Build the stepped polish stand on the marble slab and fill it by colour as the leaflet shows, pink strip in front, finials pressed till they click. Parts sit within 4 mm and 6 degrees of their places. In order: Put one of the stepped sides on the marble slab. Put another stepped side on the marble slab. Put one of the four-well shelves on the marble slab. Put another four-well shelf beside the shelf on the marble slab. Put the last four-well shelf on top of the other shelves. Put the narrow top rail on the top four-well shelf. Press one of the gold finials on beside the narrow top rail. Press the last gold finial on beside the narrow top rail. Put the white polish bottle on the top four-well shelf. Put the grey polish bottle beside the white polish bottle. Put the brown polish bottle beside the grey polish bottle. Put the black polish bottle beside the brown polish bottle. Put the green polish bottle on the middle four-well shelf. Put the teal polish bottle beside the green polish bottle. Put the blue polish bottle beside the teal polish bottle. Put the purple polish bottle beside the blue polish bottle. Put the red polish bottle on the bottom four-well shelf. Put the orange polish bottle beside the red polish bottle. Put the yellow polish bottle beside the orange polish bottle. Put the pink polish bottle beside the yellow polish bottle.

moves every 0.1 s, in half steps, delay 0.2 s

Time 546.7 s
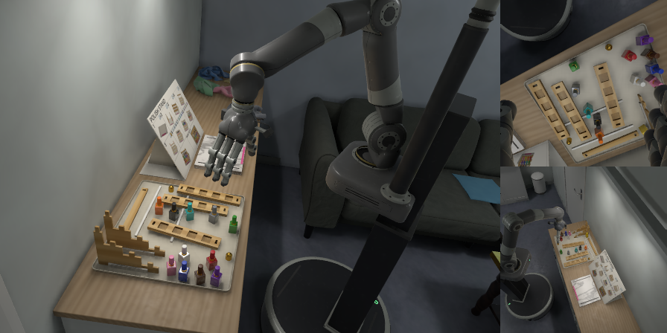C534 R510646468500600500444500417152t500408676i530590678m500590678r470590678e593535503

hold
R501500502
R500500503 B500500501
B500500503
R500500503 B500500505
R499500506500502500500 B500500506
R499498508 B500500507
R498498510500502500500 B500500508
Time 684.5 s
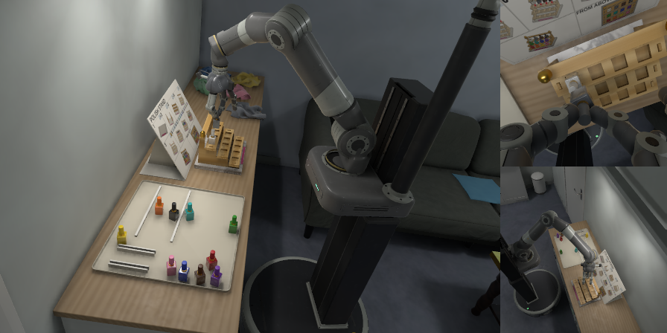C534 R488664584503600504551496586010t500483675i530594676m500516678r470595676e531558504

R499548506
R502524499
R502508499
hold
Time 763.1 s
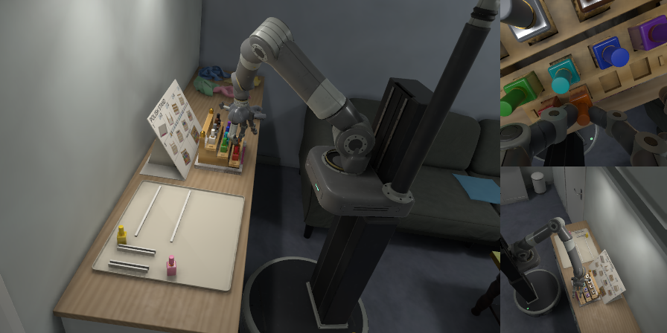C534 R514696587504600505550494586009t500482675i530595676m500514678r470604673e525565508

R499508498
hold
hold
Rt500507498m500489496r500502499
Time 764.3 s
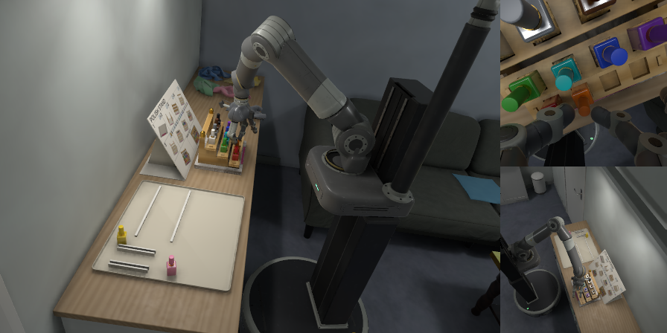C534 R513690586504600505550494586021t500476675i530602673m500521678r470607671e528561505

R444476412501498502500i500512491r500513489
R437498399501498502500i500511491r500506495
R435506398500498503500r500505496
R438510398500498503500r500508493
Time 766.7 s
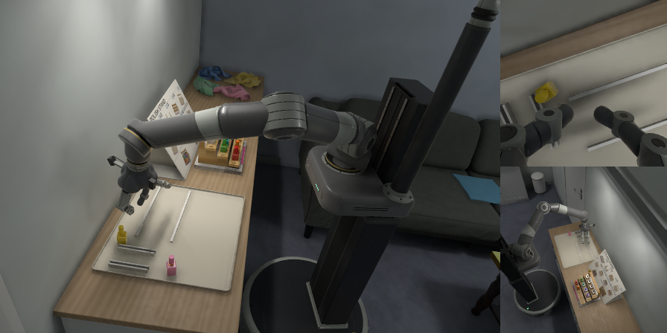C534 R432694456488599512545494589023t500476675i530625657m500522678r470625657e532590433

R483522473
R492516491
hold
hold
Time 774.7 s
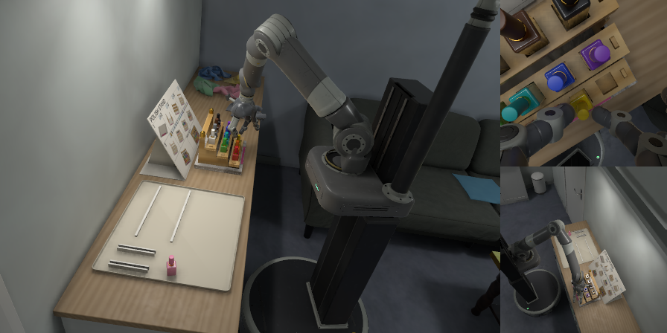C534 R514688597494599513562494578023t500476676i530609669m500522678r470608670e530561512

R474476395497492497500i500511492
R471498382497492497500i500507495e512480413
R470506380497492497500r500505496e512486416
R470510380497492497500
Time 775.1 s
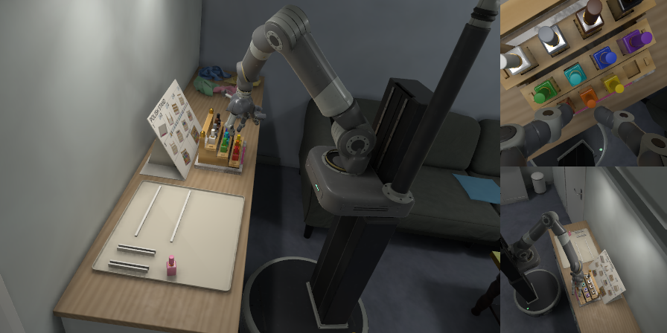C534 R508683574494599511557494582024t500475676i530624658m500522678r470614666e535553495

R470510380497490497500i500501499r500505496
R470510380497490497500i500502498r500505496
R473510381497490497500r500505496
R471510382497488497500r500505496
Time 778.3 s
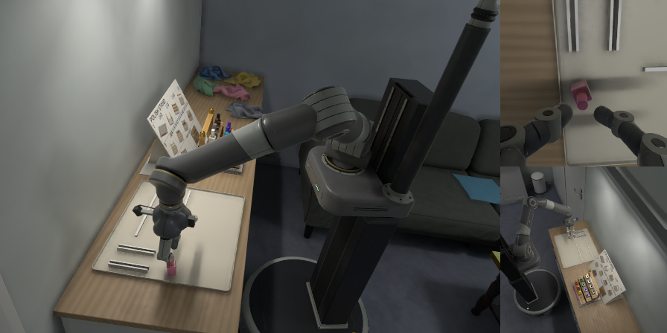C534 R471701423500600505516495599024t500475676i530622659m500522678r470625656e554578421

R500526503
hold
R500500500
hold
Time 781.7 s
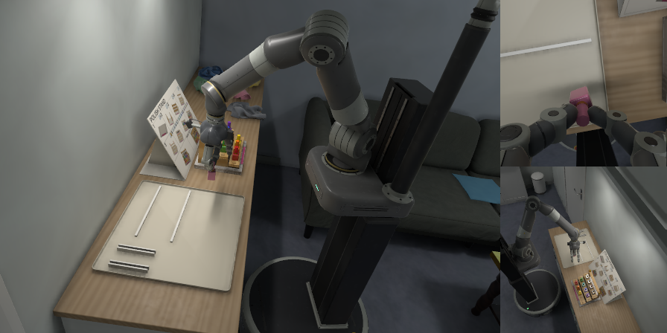C534 R493677515501600504531496595009t500481675i530606672m500514677r470598675e550546464

R527484612502506499500e476500553
R525484614502506499500e478504556
R527486612502506499500e477506557
R527484612501506502500e477508560
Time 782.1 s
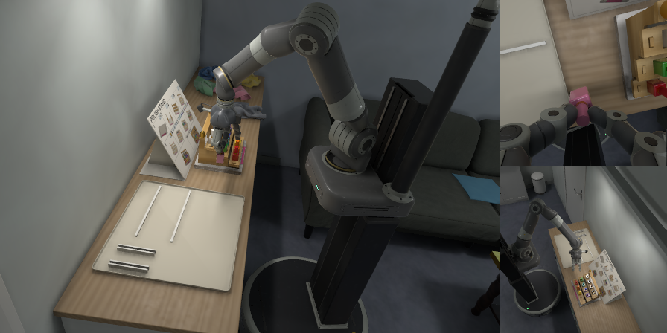C534 R499673544502600504536496593009t500481675i530606672m500514677r470598675e545546476

R527484612501506502500e475510561
R527486612502506499500e478514564
R527486612502506499500e477516567
R527486612501506502500e479518569
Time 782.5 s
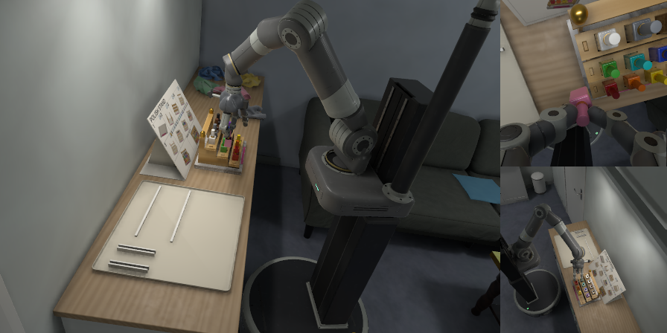C534 R505670565501600504539496592009t500481675i530606672m500514677r470598675e540549490

R527488612501506502500
R527500612
R526518608500504500500
R524546596501506502500
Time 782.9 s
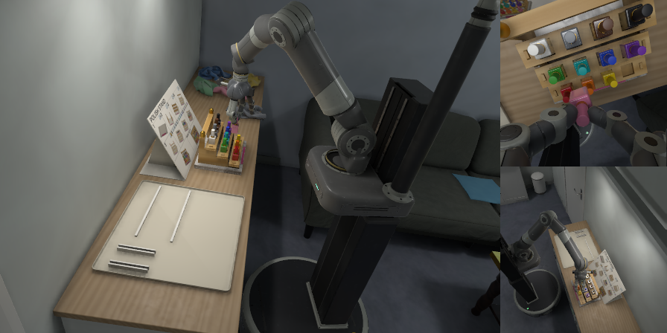C534 R511668591502600504543496590009t500481675i530606672m500514677r470598675e535554507

R520572579
R513586554503504500500
R505588529
R502572512
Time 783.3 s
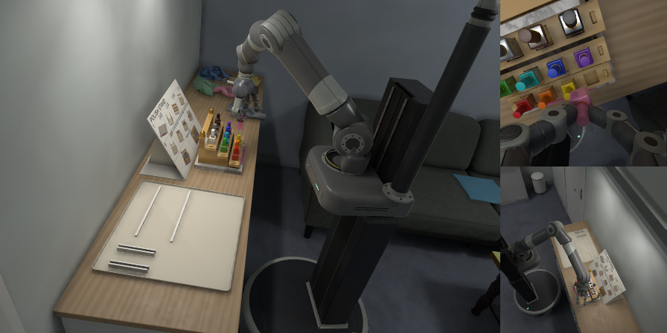C534 R516680611502600503546496589009t500481675i530606672m500514677r470598675e530566524

R501548502
R500524497
hold
hold
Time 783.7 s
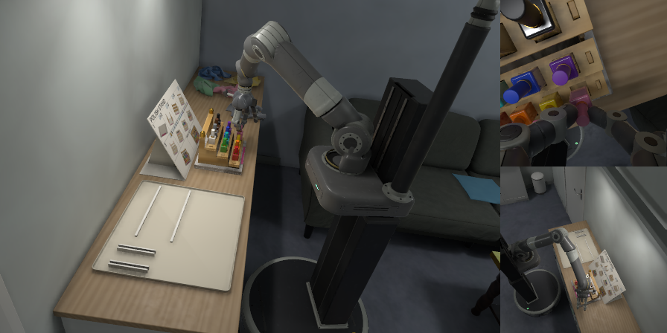C534 R516694613502600504547496588009t500481675i530606672m500514677r470598675e527572528

R500498500
hold
R498504501502502499500
R497510500502504499500
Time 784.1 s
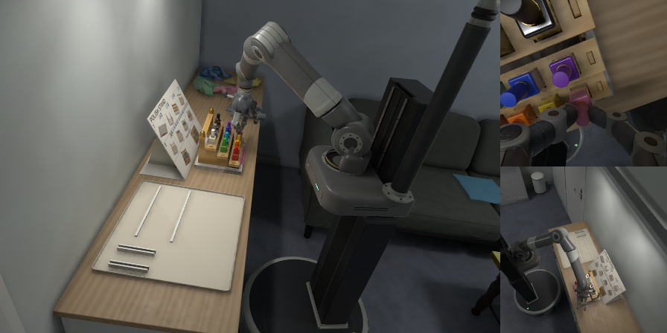C534 R516694613502600504547495588009t500481675i530606672m500514677r470598675e527572528

R497514500
R498512501
R500512500
R500512500
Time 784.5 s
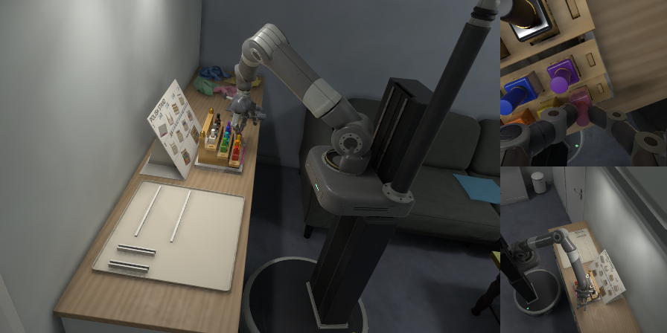C534 R516697613503600505548495587009t500481675i530606672m500514677r470598675e526574528

R500508500
R500502500
hold
hold
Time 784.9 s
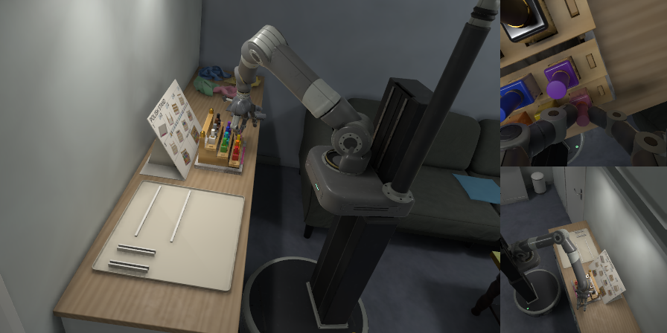C534 R516699613503600505548495587009t500482675i530606672m500514677r470598675e525575529

Rt500510496i500502499m500485494r500499500
R500498500t500503499i500501500m500495498
Rt500499500m500501500r500501500
R500494500t500498500m500502500r500501500
R500482500t500497500i500499500m500503500
R502468499t500496500m500503500
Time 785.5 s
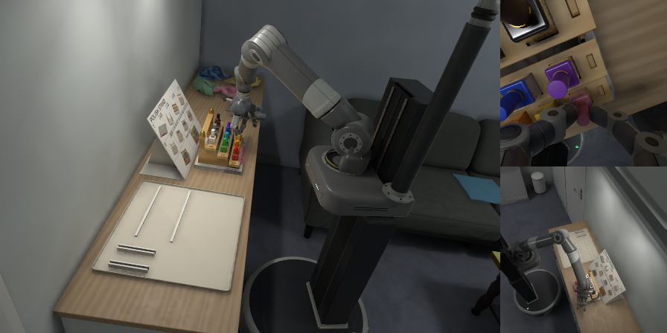C534 R515698613503600505548494587014t500480675i530605672m500517678r470598675e526574528

R502462499i500502499m500503500r500501499
R500466500499500498500t500498500i500512492m500504500r500513492
R500480500i500519487r500519488
Rt500499500i500514490m500503500r500519487
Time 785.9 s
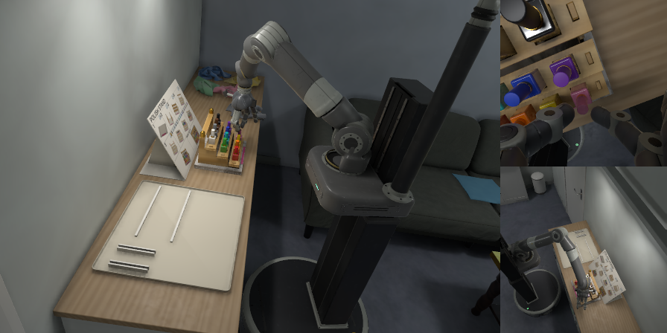C534 R516690613503600505548494587020t500477675i530607671m500520678r470604672e527571526

Ri500508494r500514489
Ri500505496r500509493
R500496500t500495500i500505496m500505500r500506495
R500480500t500487500i500505496m500513500r500503497
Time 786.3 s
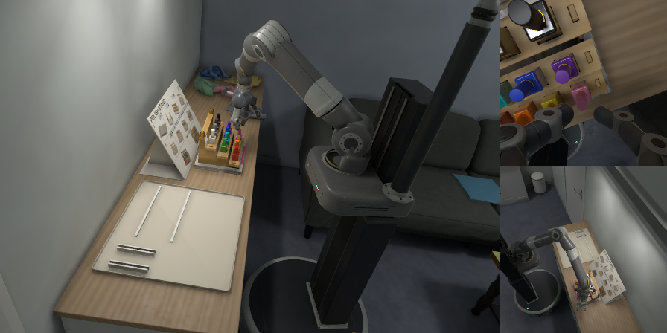C534 R516690613503600505548494587023t500476675i530617664m500522678r470621660e527570526

R501464492t500484500i500505495m500515500r500501499
R506460459i500505496m500512500e510466458
R512464426i500504496e514454437
R515470408498500501500t500497500e522448428
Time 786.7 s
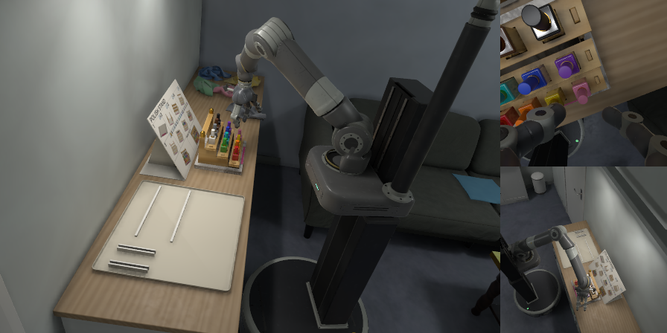C534 R516684610503600505548495587050t500463675i530620661m500536678r470624657e529566522

R517474404i500505496e529448428
R518476401i500503497
R516474399497500500500i500504496
R516474399i500501499
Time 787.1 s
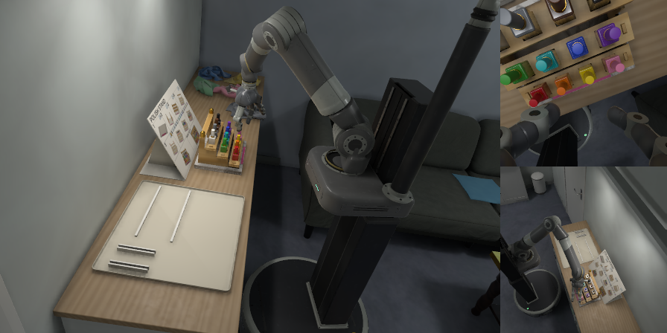C534 R520677589502600505548495587055t500460675i530623658m500538678r470624657e536554505

R516476399496500498500
R518476398496500498500
R518476401496500501500
R515478411e570460459
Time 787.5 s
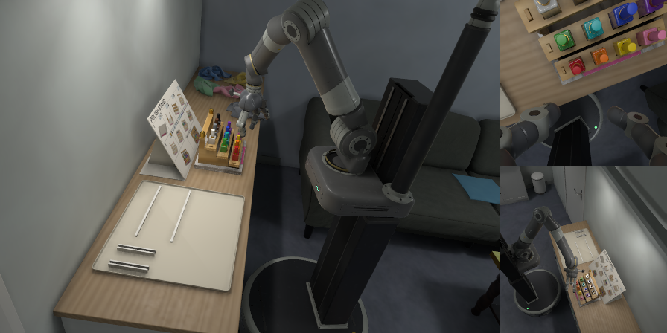C534 R523672566501600503548497588055t500460675i530625657m500538678r470624657e548543490

R514482422e566468467
R511484432
R509486438
R508486447497500500500
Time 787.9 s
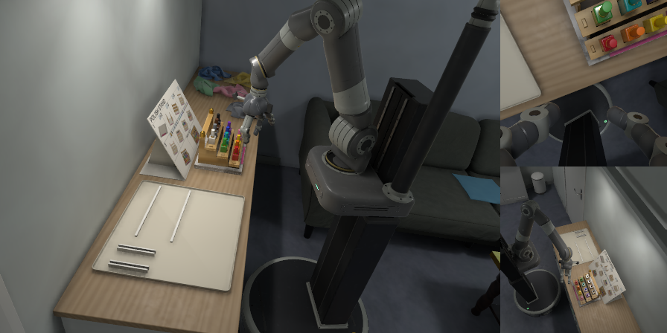C534 R526667548500600502548498587055t500460675i530625657m500538678r470624657e564535481

R508488450
R508488452
R508488452
R509488451497500500500e520504455
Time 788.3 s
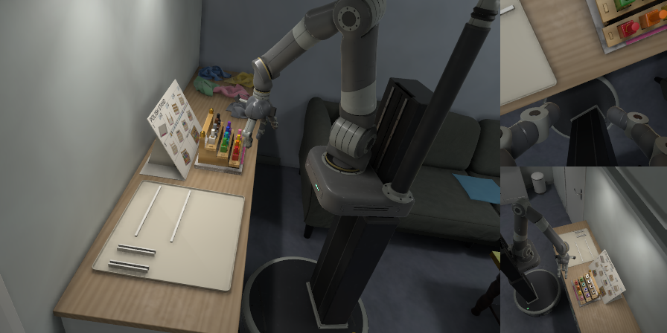C534 R528665537500600501548499587055t500460675i530624657m500538678r470624657e575532477

R508488452e508514434
R506490454e508516434
R507492458
R506494469
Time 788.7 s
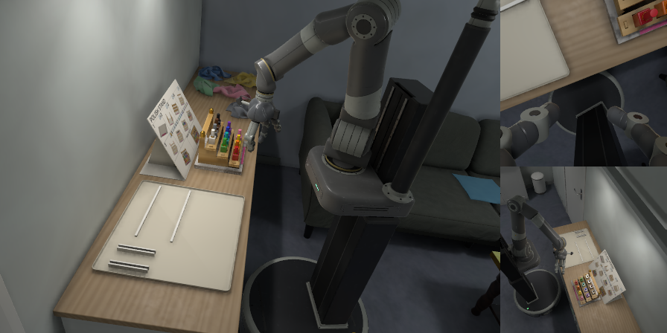C534 R530662525500600501549499587055t500460675i530624657m500538678r470624657e579534464

hold
hold
hold
hold
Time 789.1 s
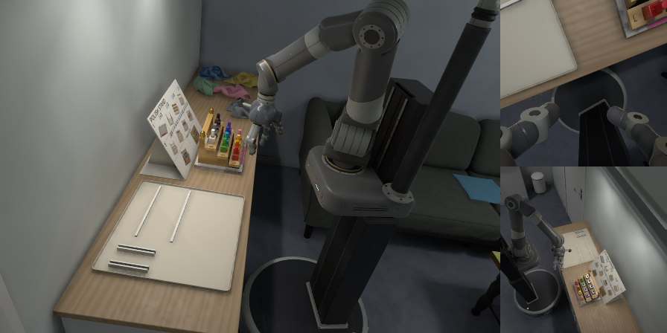C534 R531661522500600500549500587055t500460675i530624657m500538678r470624657e581535459

hold
hold
hold
hold
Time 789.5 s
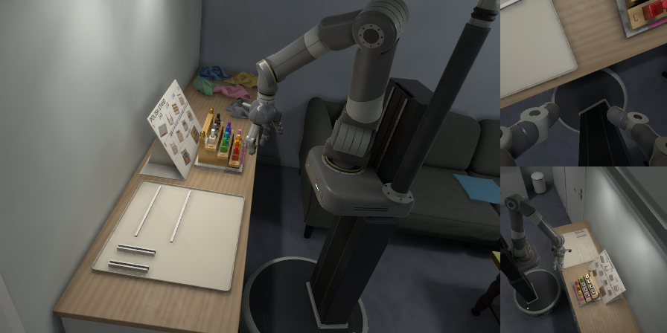C534 R531661522500600500549500587055t500460675i530624657m500538678r470624657e581535460

hold
hold
hold
hold
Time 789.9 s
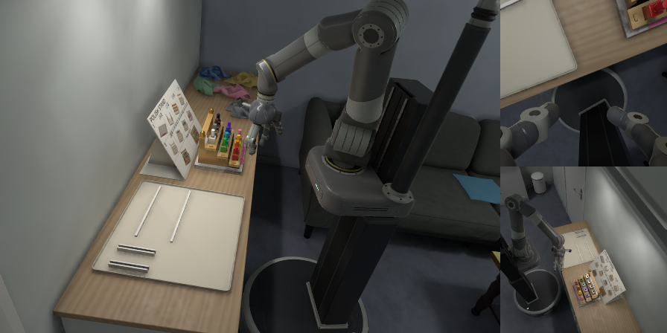C534 R531661522500600500549500587055t500460675i530624657m500538678r470624657e581535460

hold
hold
hold
hold
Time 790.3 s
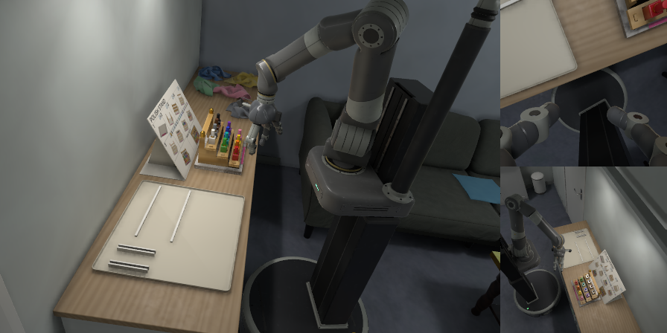C534 R531661522500600500549500587055t500460675i530624657m500538678r470624657e581535460

done
